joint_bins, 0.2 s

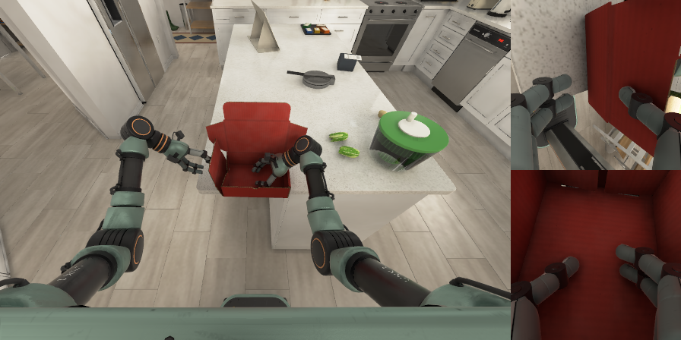R joints 28 -8 72 37 -94 0, 569 -8 21, 3 70 -71, 99 9 13, 41, tips 0 -27 144, 12 29 146, -12 34 146. L joints 29 15 85 58 -106 101, 563 185 100, 7 -65 -75, -8 -76 65, 50, tips 0 34 145, 12 -33 146, -12 -33 146. Torso joints 790. Base. Head 0 52. Camera 127 2 631, 62 0 -79, 0 -100 0

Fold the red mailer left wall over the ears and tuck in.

128 128 128 128 128 128 93 128 127 128 128 128 128 128 129 128 127 115 136 110 124 133 102 128 128 128 128 128 128 128 128 128 128 128 128 128 128 128
